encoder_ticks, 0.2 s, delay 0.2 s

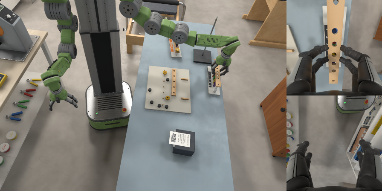R joints 11 -29 69 74 119 149 18, 423 -263 62, 0 0 -100, 0 100 0, 126, tips 18 -74 147, 18 74 147, -18 74 147, -18 -74 147. L joints 66 56 12 29 140 119 -36, 334 761 100, 0 0 -100, 33 94 0, 26, tips 19 21 146, 18 -21 145, -18 -21 146, -18 21 146. Torso joints 694. Base. Camera 1169 34 1143, -56 15 -82, 18 98 5
2175,1716,2831,2885,3401,3746,2250,126,18,-74,147,18,74,147,-18,74,147,-18,-74,147,2797,2681,2181,2384,3637,3402,1642,26,19,21,146,18,-21,145,-18,-21,146,-18,21,146,694,0,0,2048

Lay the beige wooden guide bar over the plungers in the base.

2175,1716,2831,2885,3401,3746,2250,126,18,-74,147,18,74,147,-18,74,147,-18,-74,147,2797,2682,2171,2383,3645,3388,1650,11,19,-1,136,18,10,132,-18,9,132,-18,-11,131,694,0,0,2048
